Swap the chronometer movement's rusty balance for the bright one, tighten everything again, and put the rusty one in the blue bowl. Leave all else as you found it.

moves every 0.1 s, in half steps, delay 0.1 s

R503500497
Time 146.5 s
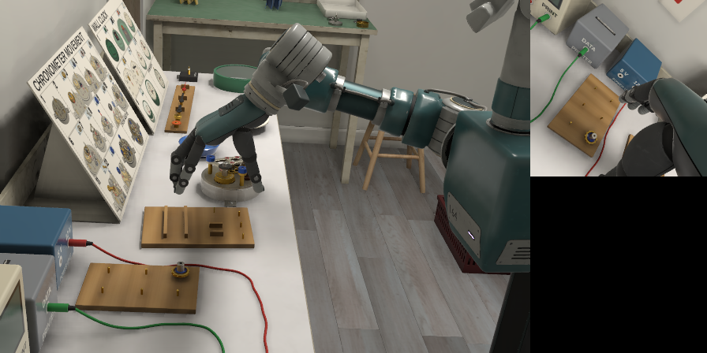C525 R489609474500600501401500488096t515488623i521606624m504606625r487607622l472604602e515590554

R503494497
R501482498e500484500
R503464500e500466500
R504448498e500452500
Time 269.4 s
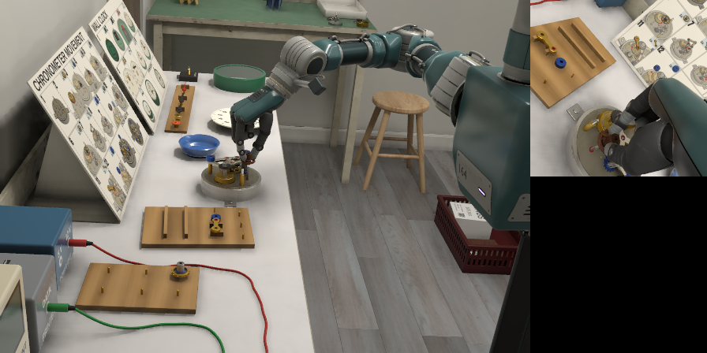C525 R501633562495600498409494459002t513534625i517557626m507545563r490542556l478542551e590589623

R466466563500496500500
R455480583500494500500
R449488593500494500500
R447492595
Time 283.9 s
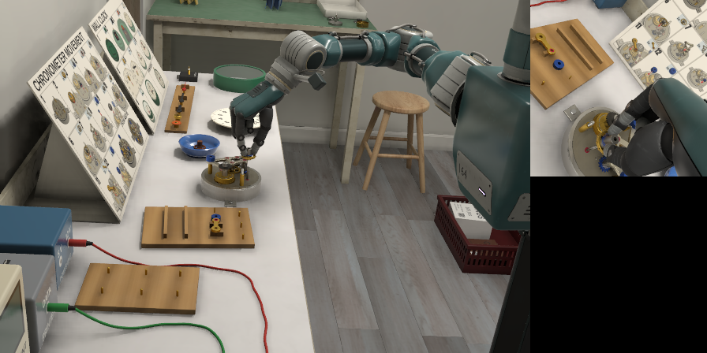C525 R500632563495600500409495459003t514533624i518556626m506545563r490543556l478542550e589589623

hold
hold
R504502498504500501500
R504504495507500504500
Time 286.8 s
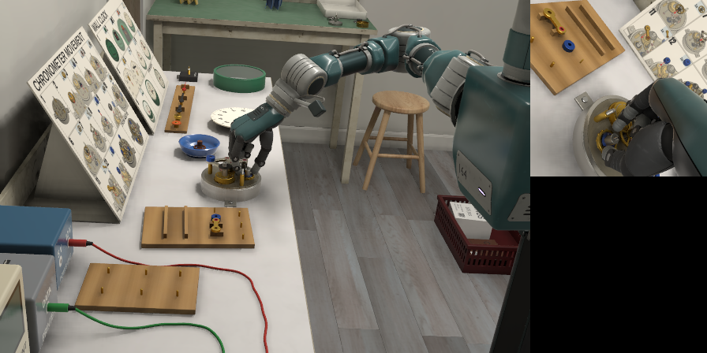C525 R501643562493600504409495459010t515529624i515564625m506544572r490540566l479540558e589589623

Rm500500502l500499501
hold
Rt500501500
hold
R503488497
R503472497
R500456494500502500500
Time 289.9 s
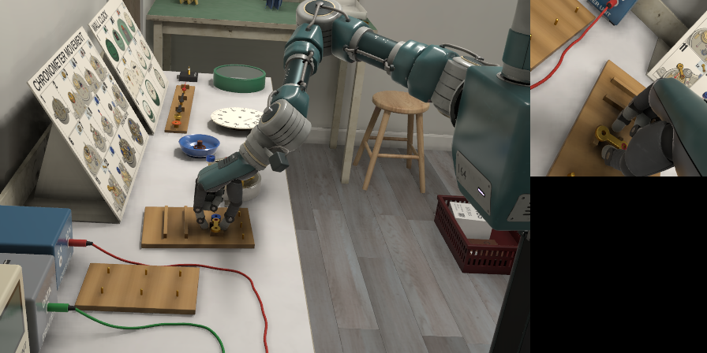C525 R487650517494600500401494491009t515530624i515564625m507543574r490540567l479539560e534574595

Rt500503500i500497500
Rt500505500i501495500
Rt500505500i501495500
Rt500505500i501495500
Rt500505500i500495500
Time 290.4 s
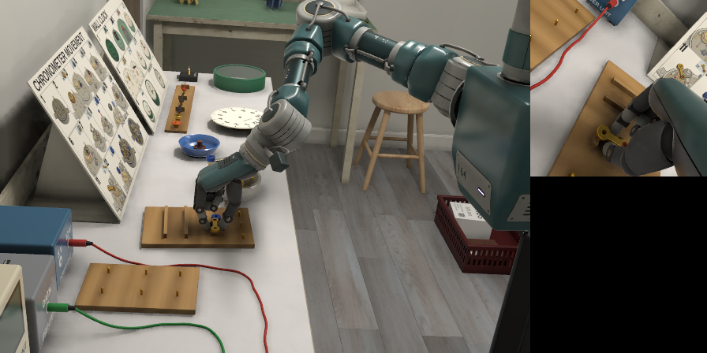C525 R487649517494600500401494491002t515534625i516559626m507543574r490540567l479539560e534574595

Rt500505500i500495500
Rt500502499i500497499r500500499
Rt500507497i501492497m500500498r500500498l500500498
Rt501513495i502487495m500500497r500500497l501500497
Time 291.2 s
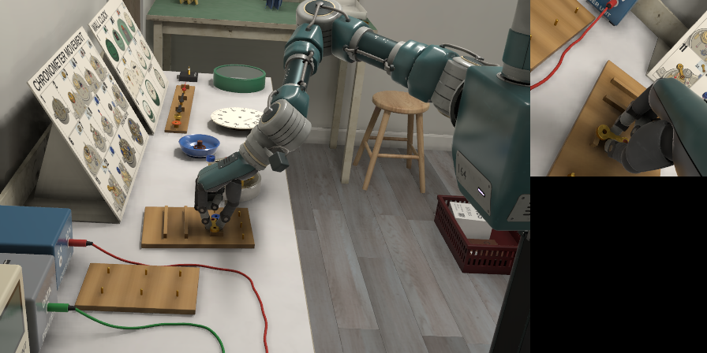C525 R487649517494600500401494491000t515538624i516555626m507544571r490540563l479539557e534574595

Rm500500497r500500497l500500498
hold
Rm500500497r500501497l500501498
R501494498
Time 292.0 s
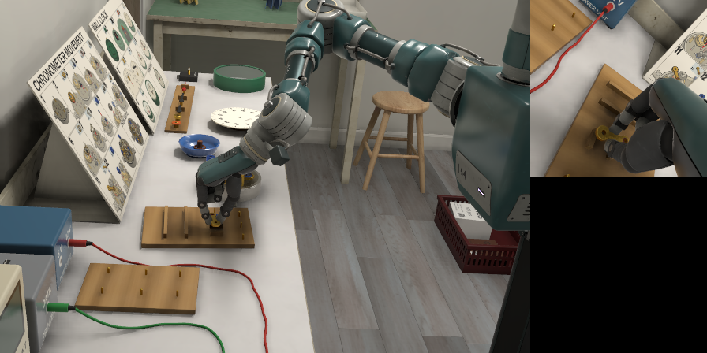C525 R487646517494600500401494492000t515538624i518555625m507544564r490541557l478541551e535573595

R505434507502518501500t503514495m500501499r499501499l500501499
R512432529502524501500
R522448564502530501500
R531470593501532498500
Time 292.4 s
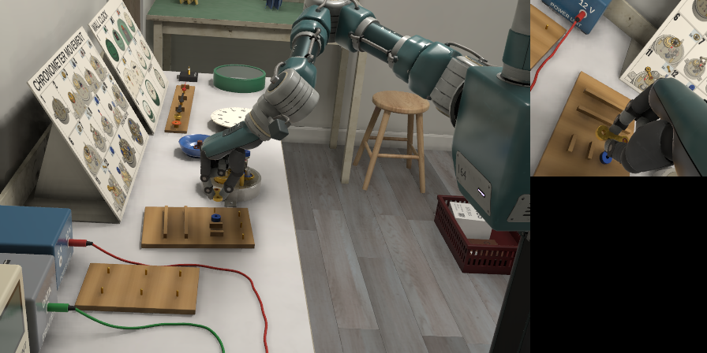C525 R488634521493600501400493506000t515538624i518555625m507545563r490542556l478542551e537567596

R534486604501532498500e573514566
R534496604503530500500e577522564
R534500601502528501500e584534562
R532500594503526500500e580536554
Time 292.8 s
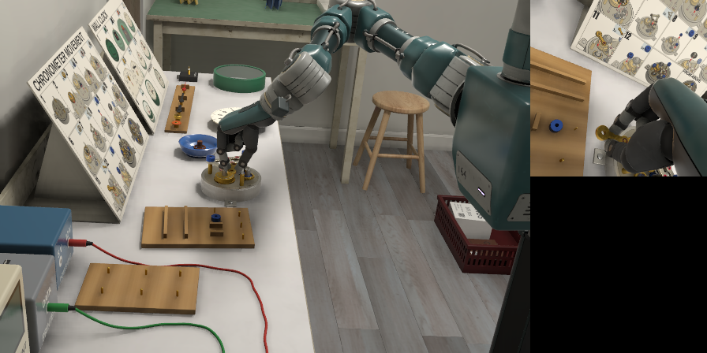C525 R495631542494600502404493527000t515538624i518555625m507545563r490542556l478542551e551570608

R528500580503524500500e570532542
R521504558503518500500e550524525
R514508536502512501500
R508508518t504514495i501487495r500501500
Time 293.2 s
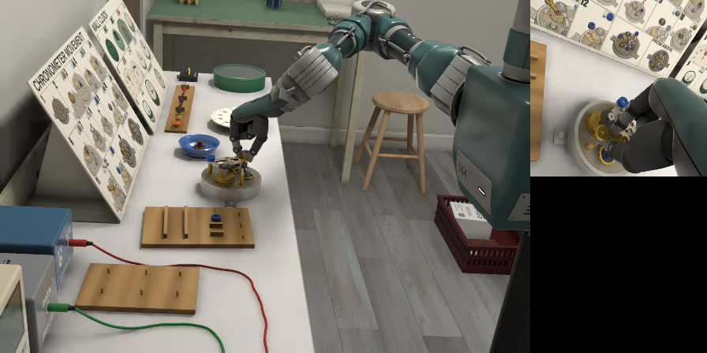C525 R500632557494600504409493541000t515538624i518555625m507545563r490542556l478542551e565576617

R505506507501502498500
hold
hold
hold
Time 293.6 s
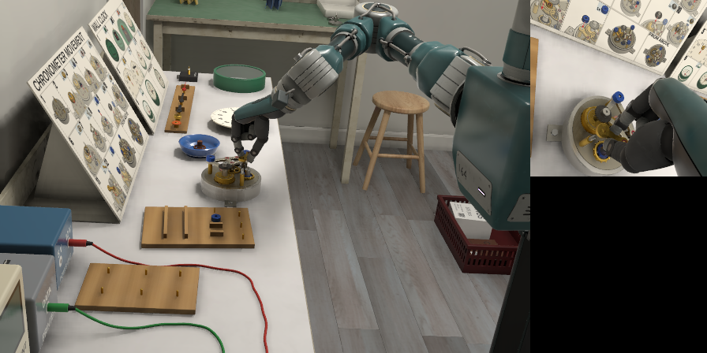C525 R500633559495600504410493542000t517538624i517555625m507545562r490543556l478542551e567577618

R503510500500492500500
R503520500501486498500
R503522503501488498500
R503514500
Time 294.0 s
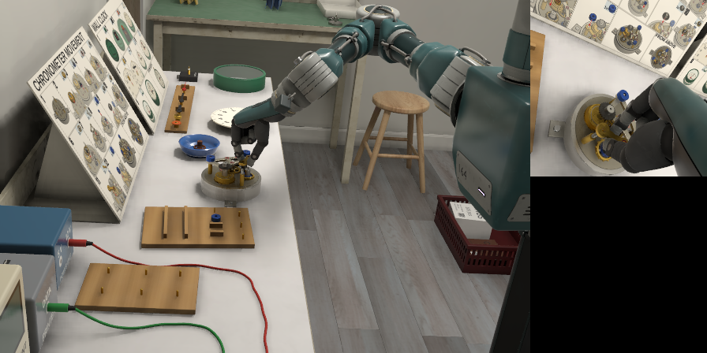C525 R500636559495600505407494537000t517538624i517555625m507545562r490543556l478542551e568579618

R501506498500498500500
hold
hold
hold
R503504497t501514495
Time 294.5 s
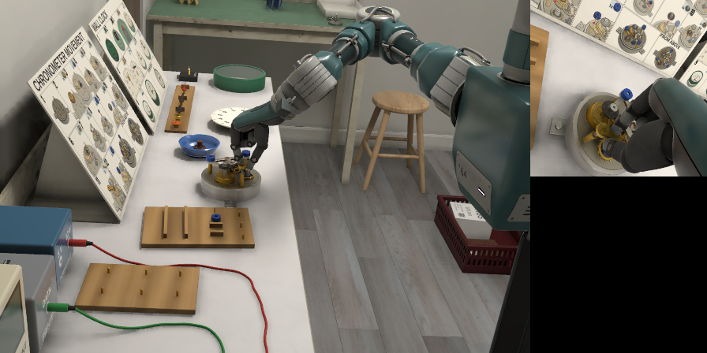C525 R500637559495600504407494535000t517538624i517555625m507545562r490543556l478542551e569579619

R504508498
R504508498
hold
hold
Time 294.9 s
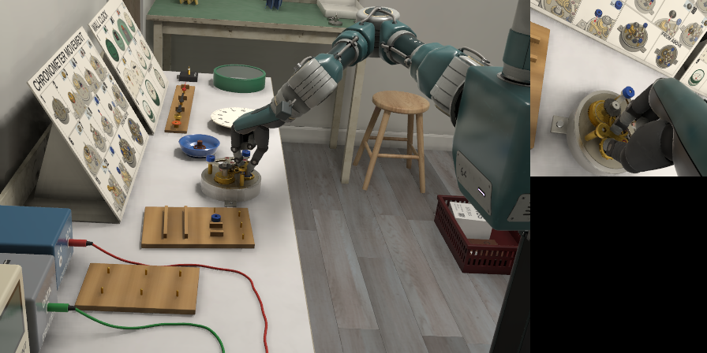C525 R500639559495600504407494535000t517538624i517556625m507545562r490543556l478542551e569580619

hold
R501502496503502500500
R501506496
R500506497503500500500
R501504498502496501500
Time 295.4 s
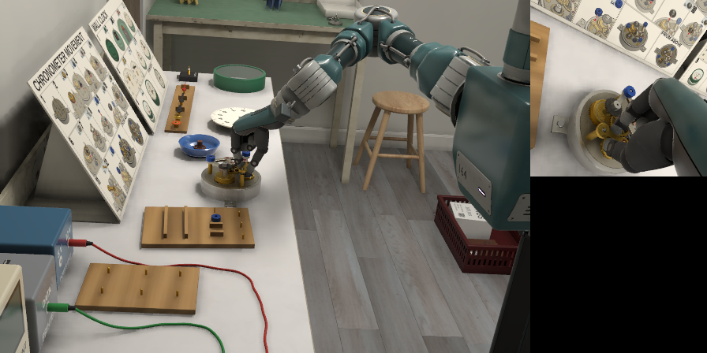C525 R500639559496600506407494536000t517538624i517556625m507545562r490543556l478542551e567579618

R503504500
R504506498500500500500
R503504497
hold
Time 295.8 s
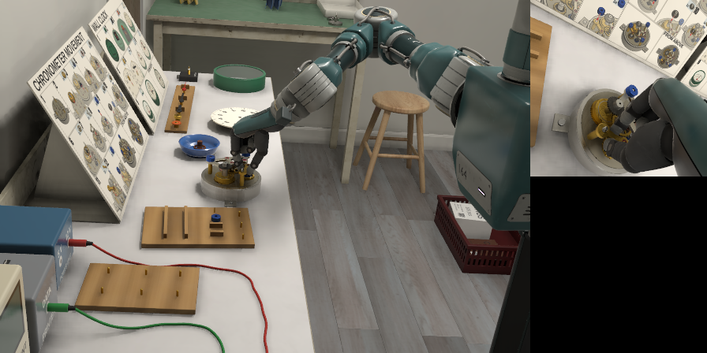C525 R500641559495600506406493535000t517538624i517556625m507545562r490543556l478542551e568580618

R501500498
hold
hold
Rt500507498i500493498
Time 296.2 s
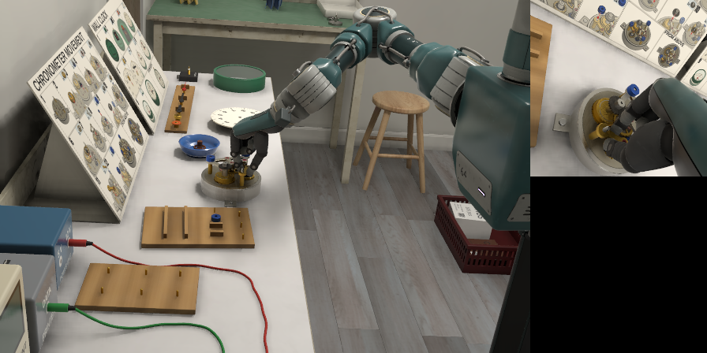C525 R500641559495600506407494535000t517538624i517556625m507545562r490543556l478542551e567580618

Rt500499500i500499500
Ri500501500
Rt500498500i500501500
Rt500498500i500502500
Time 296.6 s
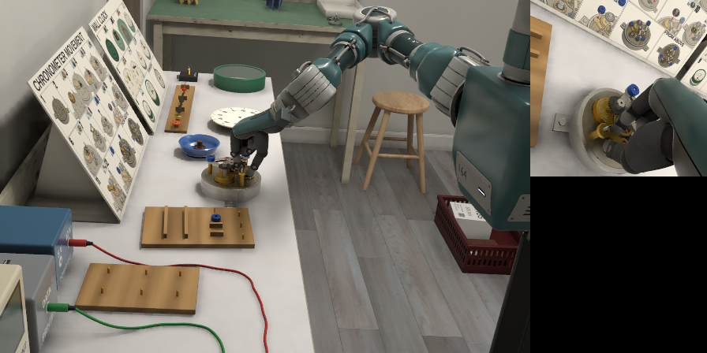C525 R500641559495600506407494535000t516536624i516557626m507545562r490543556l478542551e567580618

Rt500498500i500503500
Rt500494500i500506500m500499504r500498503l500499503
Rt499495500i499506500m500500505r500497504
Rt499496500m500499504r500500505l501498506
Rm500498505r500500504l501499503
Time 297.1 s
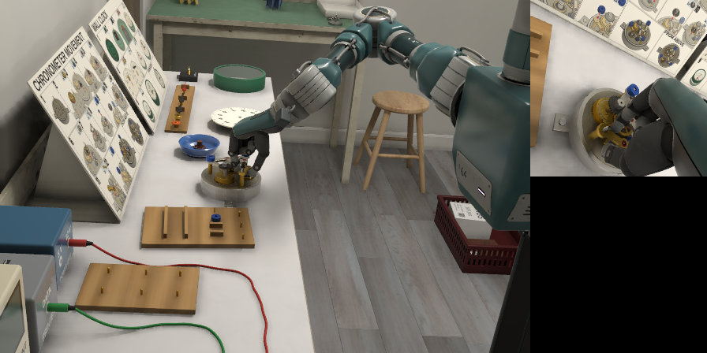C525 R500641559495600506407494535008t516531624i516563626m507545566r490541559l478541553e567580618

Rm500498505r500500502l501498503
Rm500500502r500500502l501499503
Rm500500502r500500502
Rm499500502r500500502
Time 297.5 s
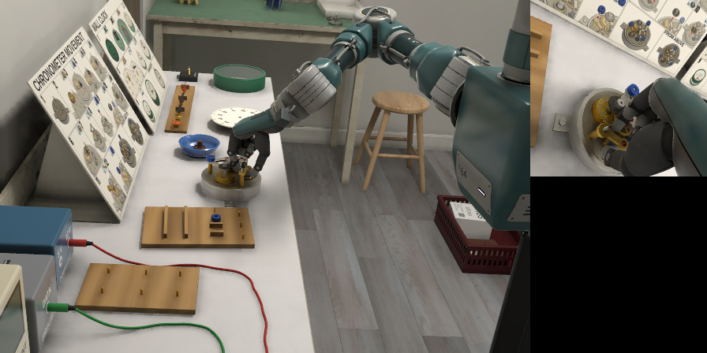C525 R500641559495600506407494535010t515529624i516565626m507543571r490541564l479539558e567580618

Rr500500502l500500501
Rm500501502
Rr500499501
R501496498
R501482498
R503468497
R503464497
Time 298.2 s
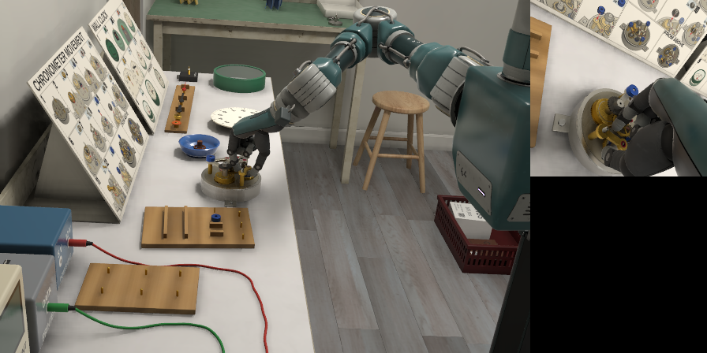C525 R500640559495600506407493535010t515529624i516565626m507544574r490540566l479539559e568580618

R504470498
R501480498
hold
hold
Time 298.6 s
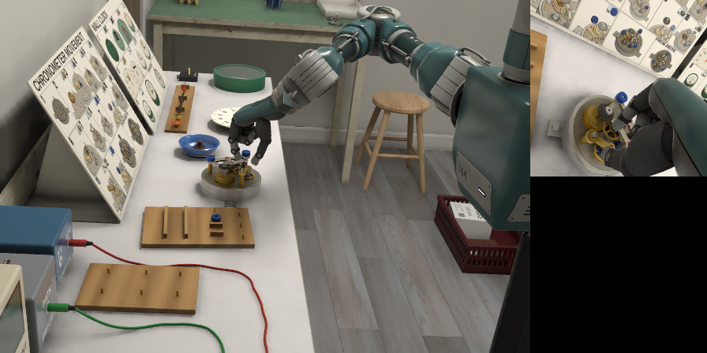C525 R500634559495600506407493535010t515529624i516565626m507544574r490540566l479539559e569579618

hold
hold
Rt500495501i499506501
Rt499483502i498519502
Rt499470501i499532500
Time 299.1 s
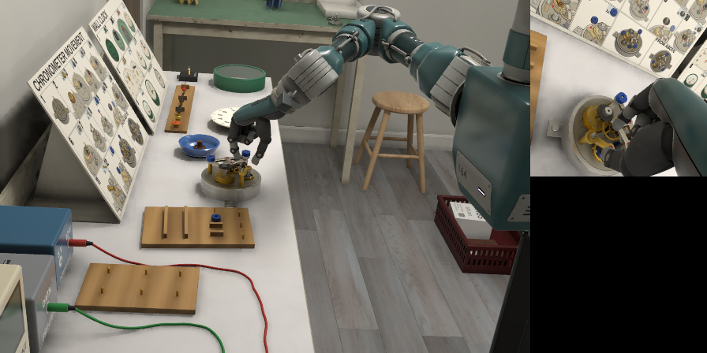C525 R500634559495600506407494535015t515526625i515569627m507544574r490540566l479539559e568579618

Rt500466498i500532497
Rt501476497i501520496
hold
hold
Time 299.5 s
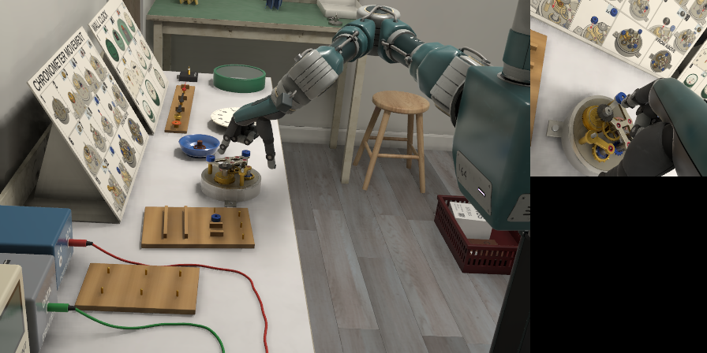C525 R500634559495600506407494535068t515490624i515603624m507544574r490540566l479539559e568579618

hold
Rt500499500
hold
R501498496t500501500i500499500
R498496487500498500500
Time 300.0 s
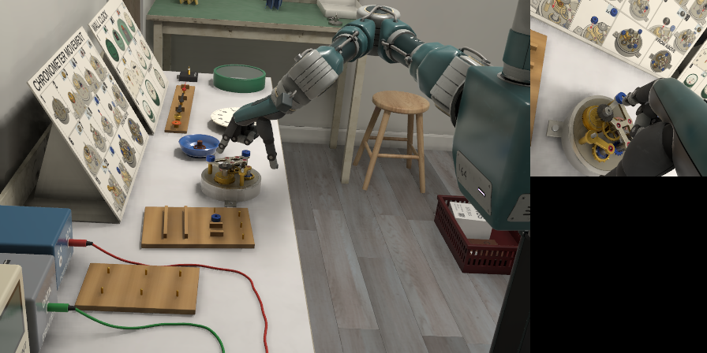C525 R500634559495600506407494535072t515487623i515605624m507544574r490540566l479539559e568579618

R493494478500496500500t500504501i500498501
R491494474500494500500i500498501
R491496474498492499500t500505501i500495501
R492498472498492499500t500505502i500493502
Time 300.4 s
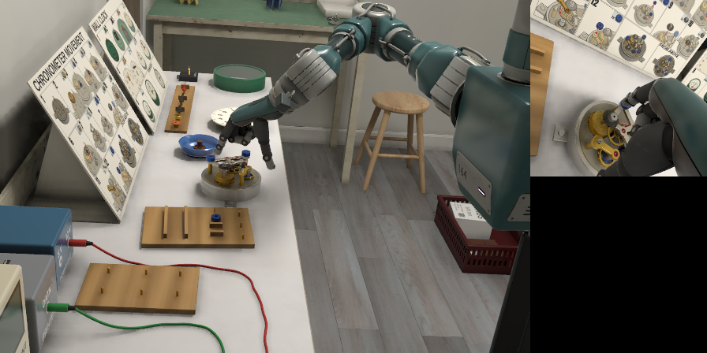C525 R499633556495600506406494533068t515491624i515603624m507544574r490540566l479539559e565577617

R491498471498492499500t500509502i500489502m500500498r500501498l500501498
R489498467498492499500t500503500i500497500m499500500r500500501l500501500
R488498465498492499500i500499499m500500501r500500501l500500501
R487500463498492499500i500501499
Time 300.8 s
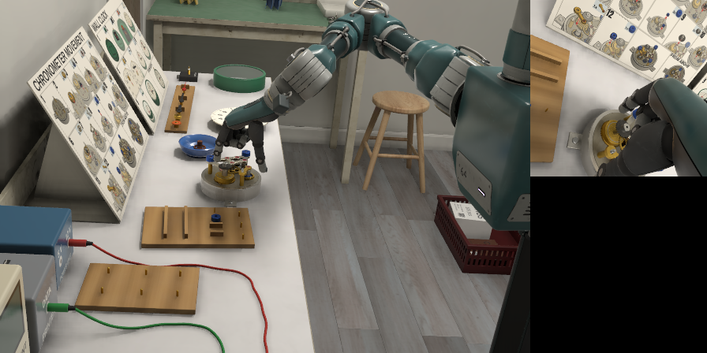C525 R496633551496600505404495527055t515499626i515593627m506544573r490540565l478539558e560575614

R487500463498490499500t499500499i500498499
R487500463498490499500t500503500i500496500
R489498464498492499500t500504500i500496498
R487498463498492499500t500504500i500495495
